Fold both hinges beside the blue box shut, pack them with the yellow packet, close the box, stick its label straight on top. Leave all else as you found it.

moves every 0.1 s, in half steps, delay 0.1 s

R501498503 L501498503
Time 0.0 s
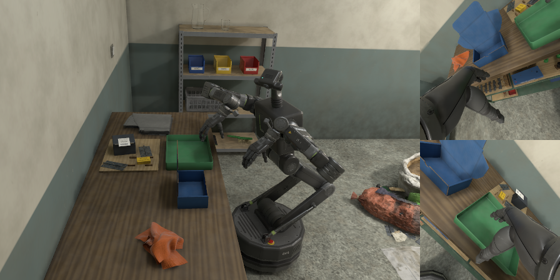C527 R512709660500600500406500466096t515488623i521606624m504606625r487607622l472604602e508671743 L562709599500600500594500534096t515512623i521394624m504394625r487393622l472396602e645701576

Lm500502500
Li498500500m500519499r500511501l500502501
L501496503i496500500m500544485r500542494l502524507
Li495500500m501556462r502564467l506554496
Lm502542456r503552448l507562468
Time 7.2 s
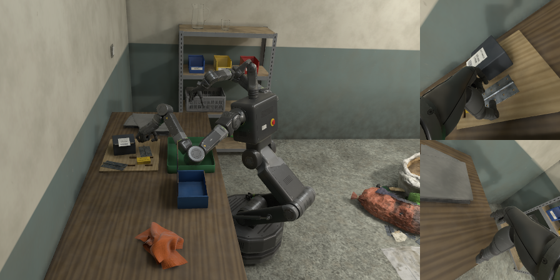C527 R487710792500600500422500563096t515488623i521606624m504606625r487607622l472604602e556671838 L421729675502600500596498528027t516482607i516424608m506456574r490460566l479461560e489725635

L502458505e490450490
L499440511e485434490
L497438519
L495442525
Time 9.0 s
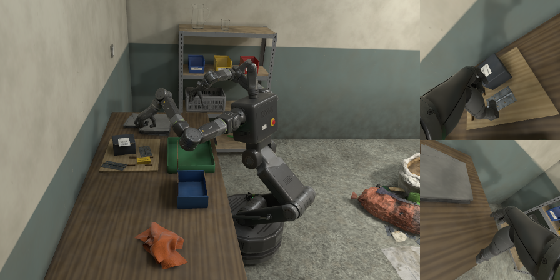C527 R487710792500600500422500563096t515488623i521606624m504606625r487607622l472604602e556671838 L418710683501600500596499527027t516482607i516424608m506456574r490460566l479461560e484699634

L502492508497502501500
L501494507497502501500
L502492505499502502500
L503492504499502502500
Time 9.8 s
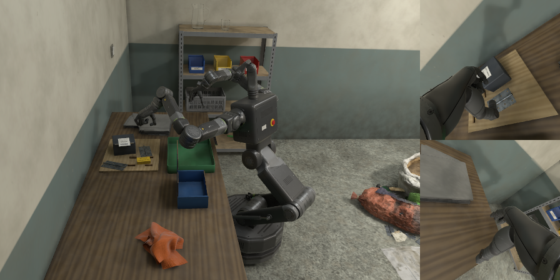C527 R487709792500600500422500563096t515488623i521606624m504606625r487607622l472604602e556671838 L418708685499600496597502524027t516482607i516424608m506456574r490460566l479461560e483696634

L503492495498500504500e501504498
L504494493e500510500
L504498493499500502500e499516502
L504498493
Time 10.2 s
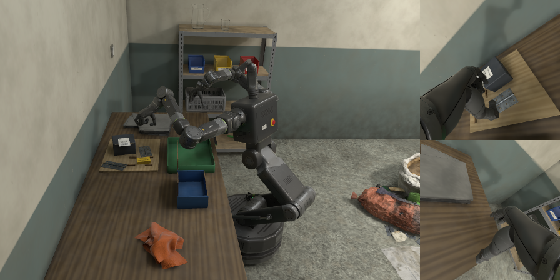C527 R487710792500600500422500563096t515488623i521606624m504606625r487607622l472604602e556671838 L418708683497600495597504524027t516482607i516424608m506456574r490460566l479461560e484697634

L505500491498498499500
L505500487e524466481
L506502485500498500500e518486485
L506506485500498500500e520490484
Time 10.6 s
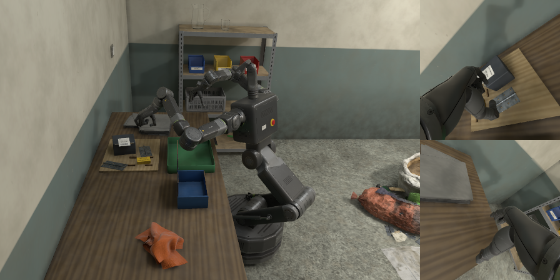C527 R487709792500600500422500563096t515488623i521606624m504606625r487607622l472604602e556671838 L419708681498600495597503525027t516482607i516424608m506456574r490460566l479461560e484698634

L507506483502498501500e520492481
L506508481502496501500
L507506479503496499500
L509508480
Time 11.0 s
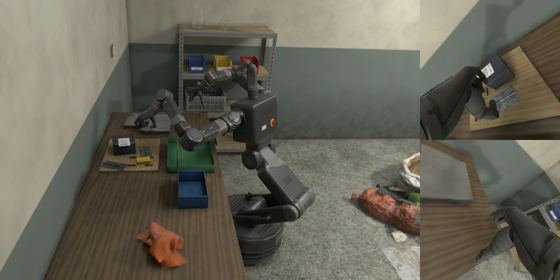C527 R487710792500600500422500563096t515488623i521606624m504606625r487607622l472604602e556672838 L419710680499600496596502526027t516482607i516424608m506456574r490460566l479461560e485699632

L507510483503498499500
L506510489503498499500
L505510496504498497500e511492492
L505510498
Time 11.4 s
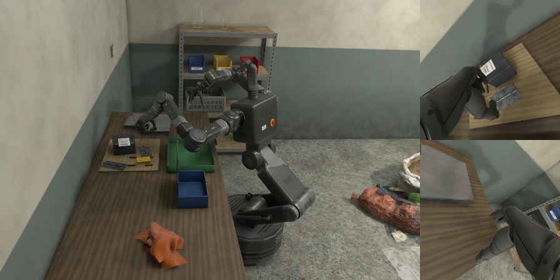C527 R487710792500600500422500563096t515488623i521606624m504606625r487607622l472604602e556671838 L420713677500600498596500528027t516482607i516424608m506456574r490460566l479461560e490698629

L505508498501500498500
L505510498501500498500
L503506499503500499500
L503504499e501508498
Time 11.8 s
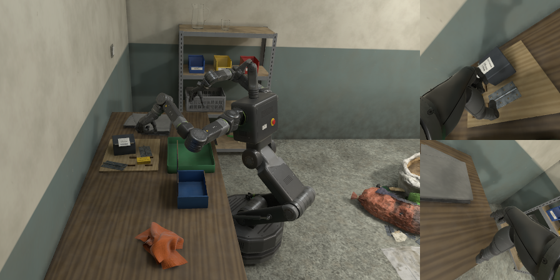C527 R487710792500600500422500563096t515488623i521606624m504606625r487607622l472604602e556671838 L420715676501600499596499528027t516482607i516424608m506456574r490460566l479461560e491697628

Le499510497
L504498500
hold
hold
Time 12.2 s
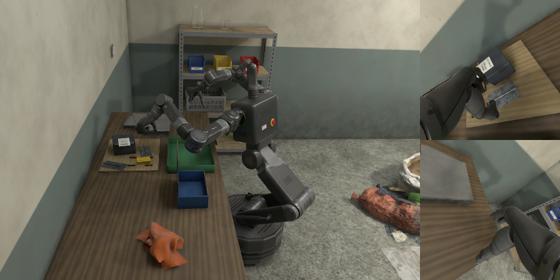C527 R487709792500600500422500563096t515488623i521606624m504606625r487607622l472604602e556671838 L420716676501600500596499528027t516482607i516424608m506456574r490460566l479461560e491699628

hold
L506534494501500498500
L509570489
L509588484
L508582486
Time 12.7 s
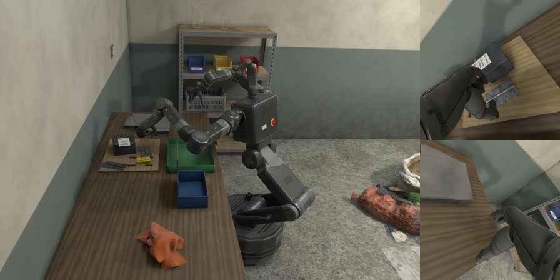C527 R487710792500600500422500563096t515488623i521606624m504606625r487607622l472604602e556671838 L421724675502600500596498528027t516482607i516424608m506456574r490460566l479461560e494700626

L508572490502500501500
L508558493
L512538500
L516520504
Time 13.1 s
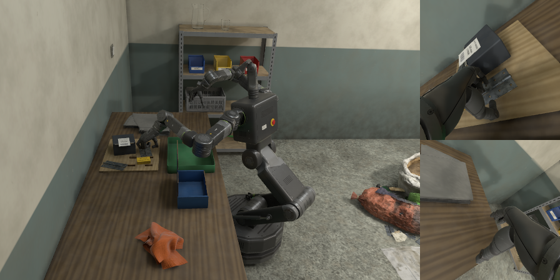C527 R487709792500600500422500563096t515488623i521606624m504606625r487607622l472604602e556671838 L422740673502600501596498528027t516482607i516424608m506456574r490460566l479461560e500702623

L525506509
L533500511
L537500511
L534500512
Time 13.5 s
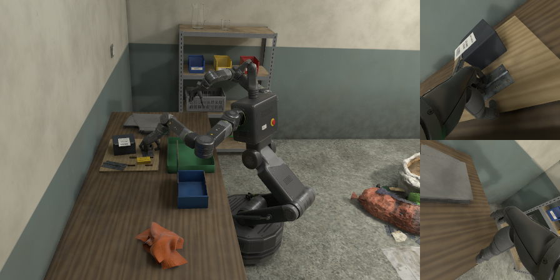C527 R487709792500600500422500563096t515488623i521606624m504606625r487607622l472604602e556671838 L426742674501600501596498528027t516482607i516423607m506456574r490460566l479461560e502702622

L521502507498500504500
L506506501498500508500i499501501
L501506498498500508500
hold
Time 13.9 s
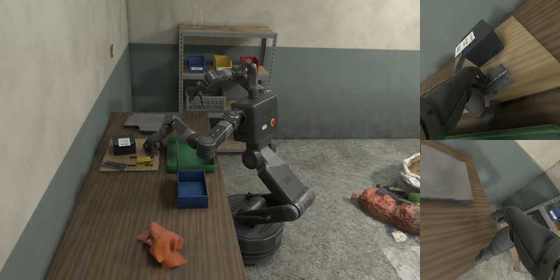C527 R487709792500600500422500563096t515488623i521606624m504606625r487607622l472604602e556671838 L430743676498600500596502528027t516482607i516424607m506456574r490460566l479461560e504703621

Le495550509
L503504499499500497500
Lt500501500
L503502499
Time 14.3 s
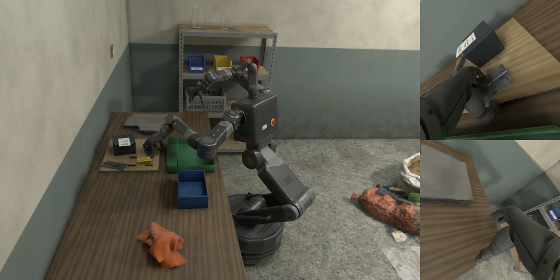C527 R487709792500600500422500563096t515488623i521606624m504606625r487607622l472604602e556671838 L430743676496600500596504528027t516482606i516424607m506456574r490460566l479461560e505703620

L503498499
L502494501e497508501
L496494503500492500500i499499501e484514507
L491496504500484500500e473510512
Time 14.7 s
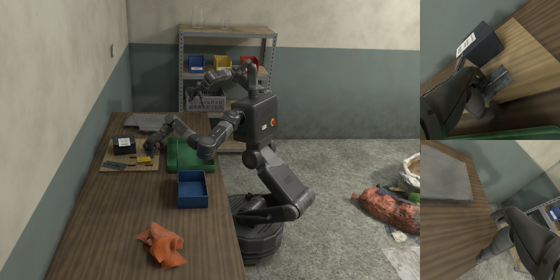C527 R487710792500600500422500563096t515488623i521606624m504606625r487607622l472604602e556671838 L429743676497600500595503530028t516483607i516424608m506456574r490460566l479461560e503705621

L492500502e481506510
Re498504499 L497504501e493506505
L502504501e498504504
Le500500500
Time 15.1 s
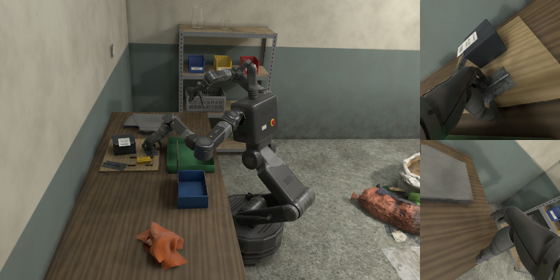C527 R487709792500600500422500563096t515488623i521606624m504606625r487607622l472604602e556672838 L428743676497600499594503535028t516483607i516424607m506456574r490460566l479461560e501706622

hold
hold
L501502498t500497500i500502501
L500502496t501492500i501508501e501510503
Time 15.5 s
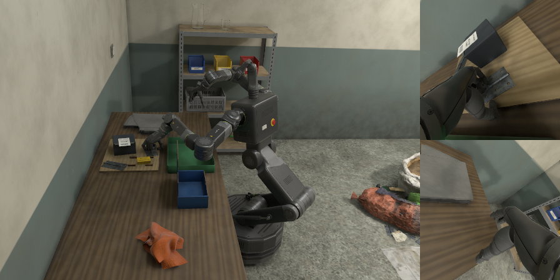C527 R487709792500600500422500563096t515488623i521606624m504606625r487607622l472604602e556672838 L428743676497600499594504535028t516483607i516424607m506456574r490460566l479461560e501706622

Re501494498 L499500497t501488500i501511501e502512501
L501500498t500499500i500501500l500500499e498508504
Lt500498499i500500499m500500497r500500498l500500498e498508504
L503502499499498497500t500496498i500502498r500500497l501500497
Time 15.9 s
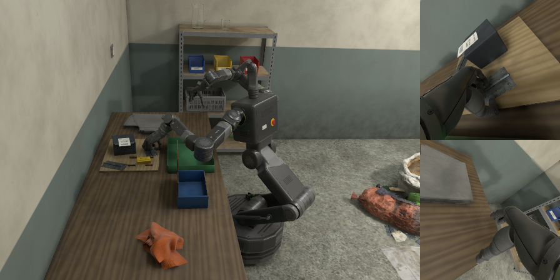C527 R487709792500600500422500563096t515488623i521606624m504606625r487607622l472604602e556671838 L428743676497600499594503535019t516478607i517430607m506456574r490460566l479461559e501707623

L503498499504498489500m500500497
L502494501507500479500t501493498i501505499m500500497r500500497l501499497
L501492498511502472500i501506499m500500497r500500497
L500492500512500470500m500500497l500500498
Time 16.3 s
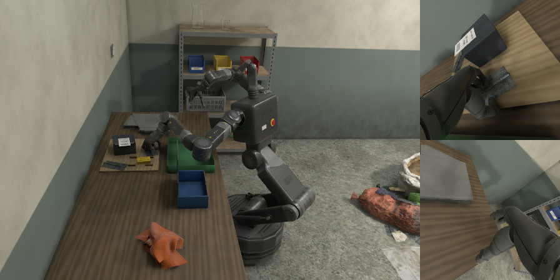C527 R487709792500600500422500563096t515488623i521606624m504606625r487607622l472604602e556671838 L428743676507600503593492535014t517474605i517433606m506456570r490460562l479460556e499708624

L500490500512500470500t500497500i500503500m500500497r500500497l500500498
L500490500510500474500t500497500i500503500m500500497l500500498
L502494501506500485500t500497500i500503500m500500497r500499497l500499498
Lt501497500i501504500m500500497l500499498
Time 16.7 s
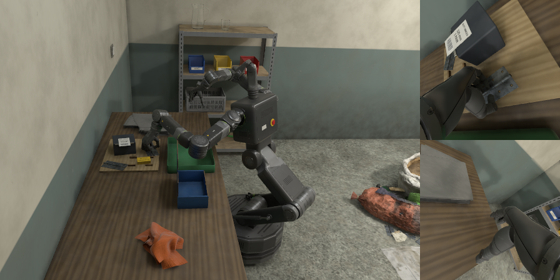C527 R487709792500600500422500563096t515488623i521606624m504606625r487607622l472604602e556671838 L428741676527596511589471534007t517469605i518437605m506456566r490460559l479460553e494705626

L504498500t500502502i499498503m501500500r500499500l501500500
L503496499i499496503m500500506r500501506l500501505
L502496501i499495503m500500507
L502496508496498507500t499507500i498490501m499500506l500501504
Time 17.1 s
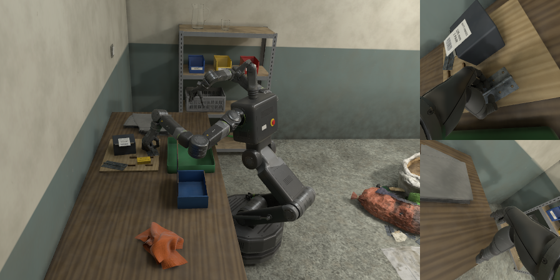C527 R487709792500600500422500563096t515488623i521606624m504606625r487607622l472604602e556671838 L428741676528596511589470534009t517470606i518436608m506457569r490460562l479460556e494705626

L502494517493498517500t499512501i498484500m500500505r500500502
L504494518491498520500t498511501i498483499r500500502l500500502e502510501
L506498510492498523500t498507500i499493499
L507500504492500523500t499503499i500501499
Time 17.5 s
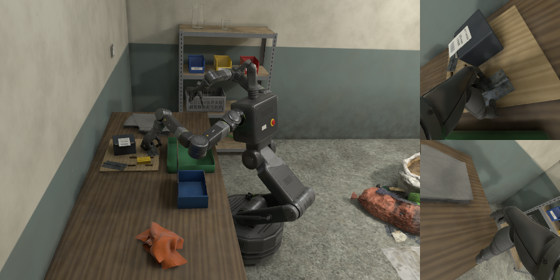C527 R487710792500600500422500563096t515488623i521606624m504606625r487607622l472604602e556671838 L428741679517598506592482536028t516481607i516420608m506457574r490460565l478461558e494706627

L511502501490500522500t501501499r500500501
L510504503491500520500t501501500i500503500
L507506504492500518500
L504508500495500513500i500501500
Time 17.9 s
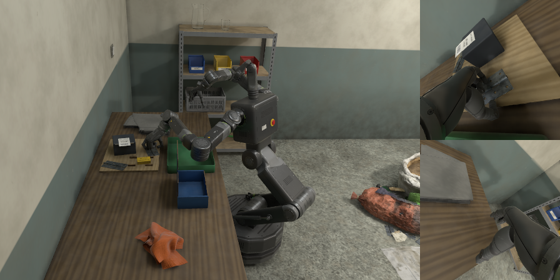C527 R487709792500600500422500563096t515488623i521606624m504606625r487607622l472604602e556671838 L429742679499600499593501537028t516483607i516423607m506457574r490460566l478461559e498709625

L503508499
hold
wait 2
L500502500t500496500i500504501
L498502499t501490500i501509501
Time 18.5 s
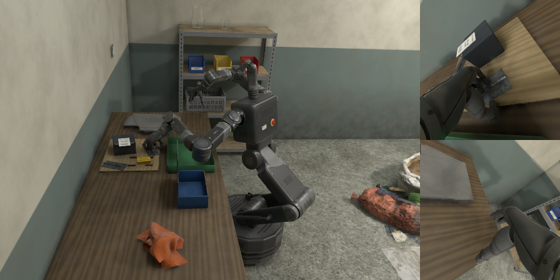C527 R487709792500600500422500563096t515488623i521606624m504606625r487607622l472604602e556671838 L429743679496600499593504537028t516483607i516424607m506457574r490460566l478461559e498709624

L498502499i501507500
Lt500498499i500501499m500500499r500500499
Lt500498499i500500499m500500497r500500497l501500498
Lt500497498i500502498
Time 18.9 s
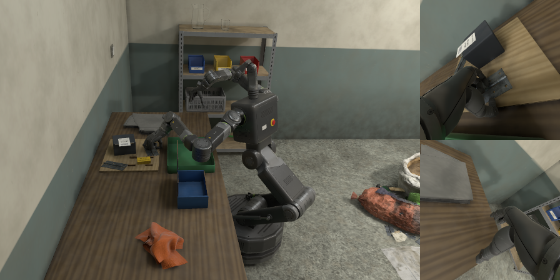C527 R487709792500600500422500563096t515488623i521606624m504606625r487607622l472604602e556671838 L428743679496600499593504537019t516477607i517430607m506457574r490460566l478461559e498709624

Li500502499m500500497r500500497l501499497
L503500499502500496500t501493499i501505499m500500497r500500497
L501498498504500489500t501494499m500500497l500500498
L501494498507500479500m500500497r500500497l500500498
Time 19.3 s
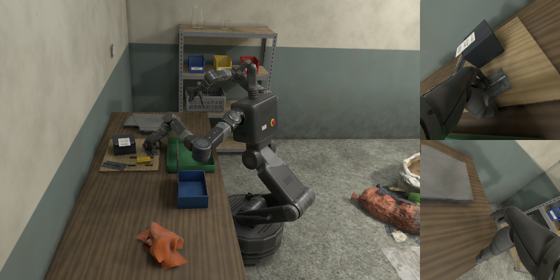C527 R487709792500600500422500563096t515488623i521606624m504606625r487607622l472604602e556671838 L428743679497600499593503537019t516477606i517429606m506456570r491460562l479460556e498709624

L500492500510500474500m500500497r500500497l500500498
L500492500512500470500m500500497l500499498
L500494500512500470500t500493498m500500497r499499498l500499498
L502494501510500474500
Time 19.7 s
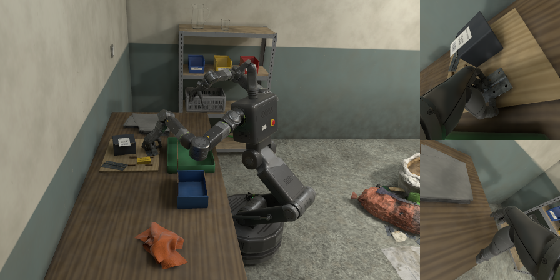C527 R487709792500600500422500563096t515488623i521606624m504606625r487607622l472604602e556671838 L428742679514599506592484536019t517477607i517430606m506456567r491460559l479460554e495707626

L502496501507500483500m500499498r500499498l500499498
L504498500
hold
Li501506499m500499499r499498499
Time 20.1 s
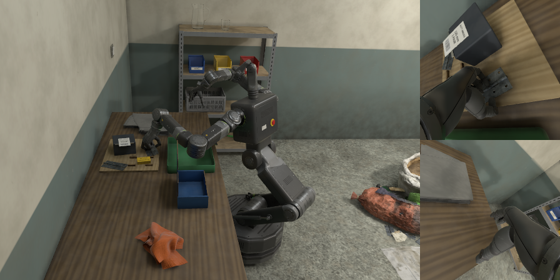C527 R487710792500600500422500563096t515488623i521606624m504606625r487607622l472604602e556671838 L428741679526596511589472535019t516476607i517429607m506456564r490459557l478458552e492706628

Lt501495498i501504499r499499500
Lt500498500i500501500r500500501
L506500501500500500500t500501500i500499500m500501501r501501500
L508500502495500509500t500502500
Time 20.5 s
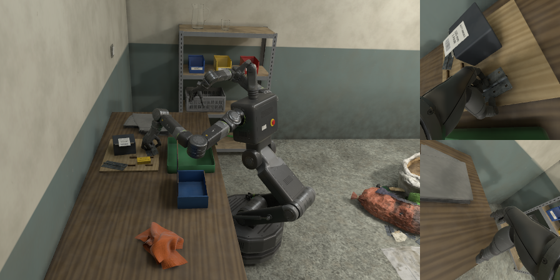C527 R487709792500600500422500563096t515488623i521606624m504606625r487607622l472604602e556671838 L429741679526596511589472535019t516476607i517429607m506455563r490459557l478458551e492706627

L508504502491500520500t500503500i500498500
L506506501490500526500t499504500i499497500
L506506501490500526500
L504506500488500525500i499497500
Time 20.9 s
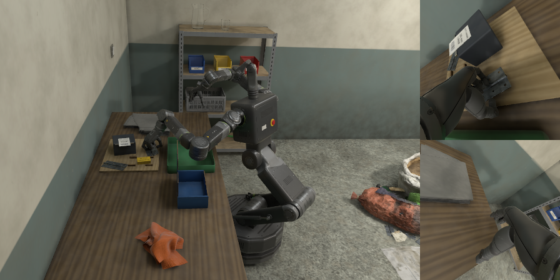C527 R487709792500600500422500563096t515488623i521606624m504606625r487607622l472604602e556671838 L429742679512599505592487537023t516479607i517427606m506456564r491459556l478458551e495708626

L504506502489500524500i500497501
L502502501494500515500
hold
hold
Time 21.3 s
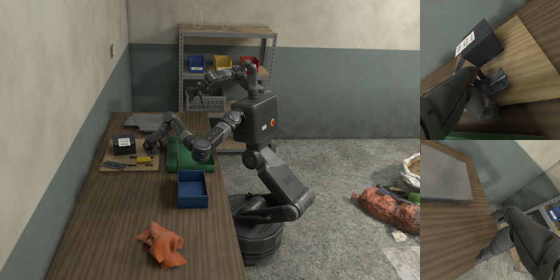C527 R487709792500600500422500563096t515488623i521606624m504606625r487607622l472604602e556671838 L429743679498600499593502537025t515480607i517425606m506456564r491459556l478458551e498710625

hold
L498500499501500498500t502496500i500503502m500501510r499501510l501503508
L495500497502500496500e497490501
Lt501496500i500504502
L500500500t500501500i500504501
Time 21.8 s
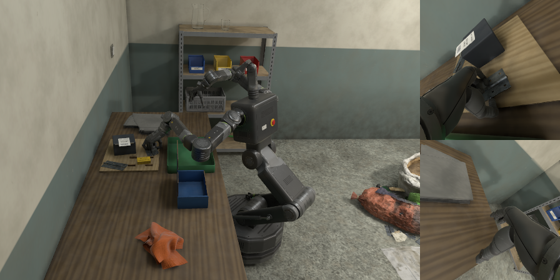C527 R487709792500600500422500563096t515488623i521606624m504606625r487607622l472604602e556671838 L428743678499600500593501537020t517478607i517429607m507457573r490460565l479461558e498709625

Lt499503500i500504501l500500501
Li500504501
L500500500501500498500i500504501
L500500500501500494500i500504501
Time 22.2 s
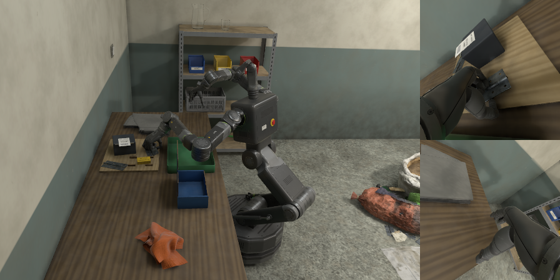C527 R487710792500600500422500563096t515488623i521606624m504606625r487607622l472604602e556671838 L428743678499600500593501537021t516481607i517433607m506457574r490460566l479461560e498708625

L498500499503500490500i500504501
L496498498505500487500t501495499i501503499r500500499
L496498498508500482500t501485496i502510495m500500497r500500497l500500498
L495498497507500479500t502477492i503517490l501500497
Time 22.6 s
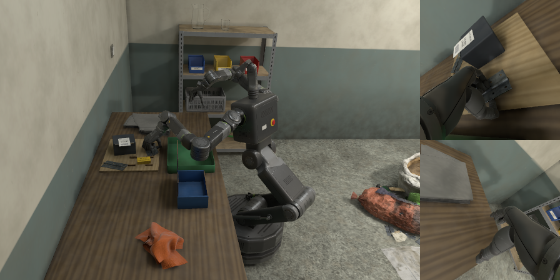C527 R487709792500600500422500563096t515488623i521606624m504606625r487607622l472604602e556671838 L427743678506600503593493537017t516479607i518437607m506457574r490460566l479461560e496708625

L494496499507502479500t502479492i503517490m500500497r500500497
L496494498509502480500t502483493i501515493m500500497r500500497l501499497
L496494498508500482500t502489497i499507500m500500497
L495494497507500483500t502488495i500509499m500500497r500500497l500500498
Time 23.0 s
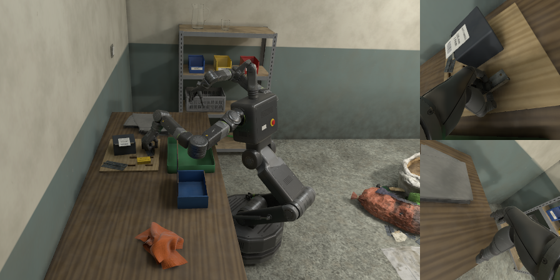C527 R487710792500600500422500563096t515488623i521606624m504606625r487607622l472604602e556671838 L426742678522597509590477536000t517464603i521450600m507457570r490460562l479461556e493706627

L496498498504500489500t503485492i502511497m500500497r500500497l500500498
Lt503483489i503512493m500500497l500500498
L503502499501500498500t503479487i503516491m500500497r500499497l500499498
Lt503478486m500500497l500499498
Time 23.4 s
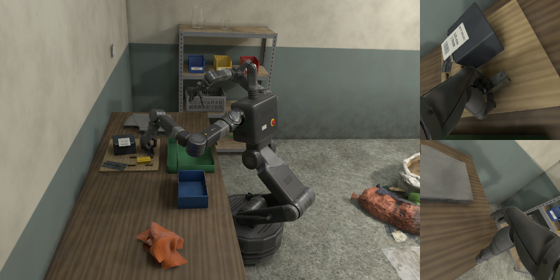C527 R487709792500600500422500563096t515488623i521606624m504606625r487607622l472604602e556671838 L425742677528595511589470535000t517464605i520451603m507456567r490460559l479460554e491704628

Lm500500497r500499498
L504502500t503478485m500499497r500499498l500499499
hold
hold
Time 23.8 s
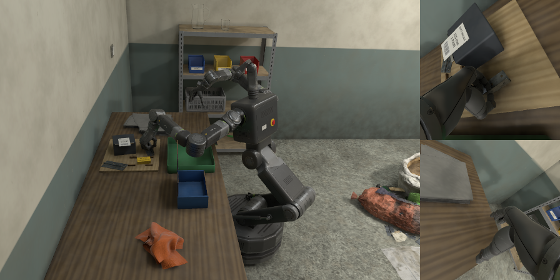C527 R487710792500600500422500563096t515488623i521606624m504606625r487607622l472604602e556671838 L425741677528595512589469534000t517464606i520451604m507455563r490459557l478459552e491704628

Li504516489r499498499l500499499
hold
Lt502484490i502512492r500499500
L506500501499498497500t501495497i501504498r500501500l500501501
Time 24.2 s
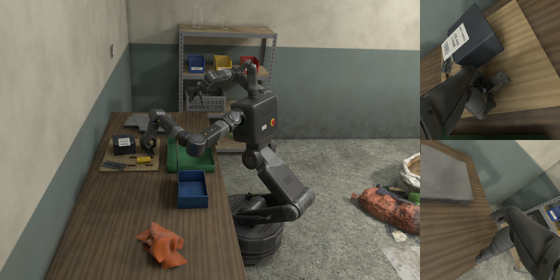C527 R487710792500600500422500563096t515488623i521606624m504606625r487607622l472604602e556671838 L425741677528595512589469534000t517464606i520451604m507455563r490457556l478458551e491704628

L506496501t500501500i500499500
L501488498499500502500t500502500r500501500
L499476497499500506500t500502500i500498500
L503466499497500510500t500503500i500498500
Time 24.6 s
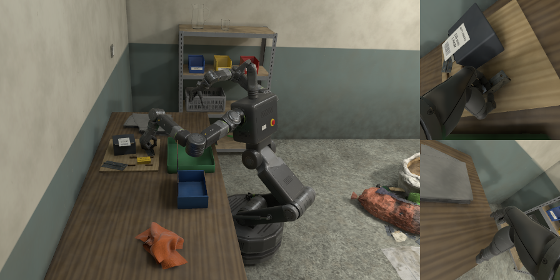C527 R487710792500600500422500563096t515488623i521606624m504606625r487607622l472604602e556671838 L425739677528595511589470535000t517466606i520450604m507455563r490458556l478459552e491704629

L507460504495500509500t500506500i499491501m500500502r500500502l501500501
L515462506497500505500t500510500i498485502m500501506r500501504l500500503
L525468509t499513501i497481502r500503504l501501504
L536482513t498511500i497483502m500500506r500501506l500501502
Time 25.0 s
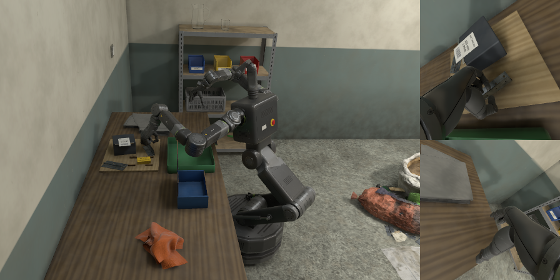C527 R487709792500600500422500563096t515488623i521606624m504606625r487607622l472604602e556671838 L427732678524597510590474536016t517476607i518435606m507456567r490460560l478459554e491704629

L541492516t499506500m500500506l501502503
L533502514m500501505l501501504
L520508509r500500502
L511508504r500500502
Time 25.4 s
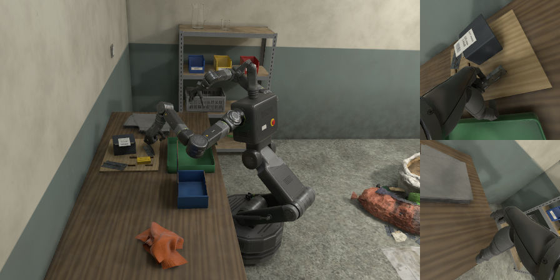C527 R487709792500600500422500563096t515488623i521606624m504606625r487607622l472604602e556671838 L433732681524597509590475536026t516482607i516425607m507456573r490460564l479461558e492706628

L506504501r500500502l500500501
L496506498i500499501
L489508494m500500501
L486510492
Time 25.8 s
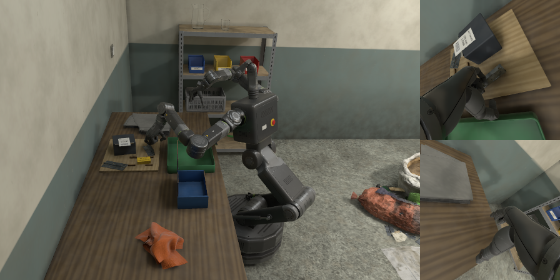C527 R487709792500600500422500563096t515488623i521606624m504606625r487607622l472604602e556671838 L433733680523597510590475536026t516482607i517426607m507457574r490460566l479461559e492706628

L486514492i499498502
L489518496
L489516496i500499501
L491514495498500504500
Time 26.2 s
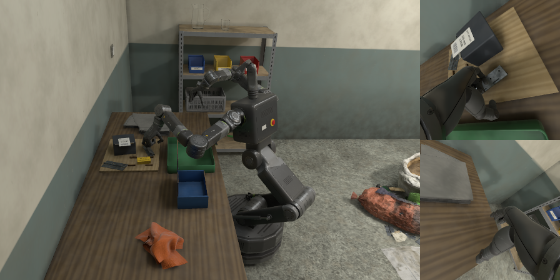C527 R487710792500600500422500563096t515488623i521606624m504606625r487607622l472604602e556671838 L430736679524597509590474536027t516482607i516424609m507457575r490460566l479461559e492706628

L495514497497500510500i500500499
L496516498495500513500i500501499
L496516498494500515500
L499514497493500517500e514502492
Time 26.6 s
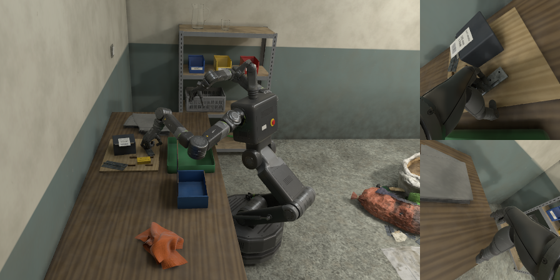C527 R487709792500600500422500563096t515488623i521606624m504606625r487607622l472604602e556671838 L428740678516599506592483536026t516482607i516425608m507457575r490460566l479461559e494707627

L503510499493500517500
L504508500
L504504500498500504500
L502504501500500500500i499498502
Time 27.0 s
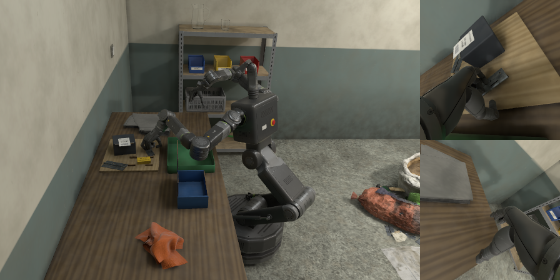C527 R487709792500600500422500563096t515488623i521606624m504606625r487607622l472604602e556671838 L427741678507600503593492537026t516482607i517426606m507457575r490460566l479461559e496707626

hold
hold
L504496500i499496503
L503466499i499495503
L497432496501498498500
